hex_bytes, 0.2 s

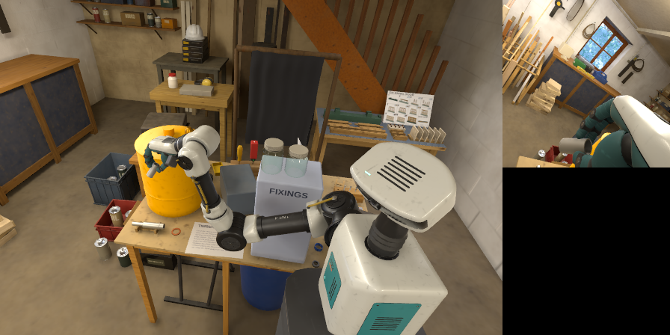R -275 513 718, -38 91 18, -82 -42 39, 15, tips 15 31 124, 23 60 125, 6 62 125, -10 43 55, -22 42 51. Base. Camera 1038, 3 57 82, 100 -5 0

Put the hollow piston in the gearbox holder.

7F77FE7FE800800800FFF8008008008008008008008008008008008008008008004FE85E827
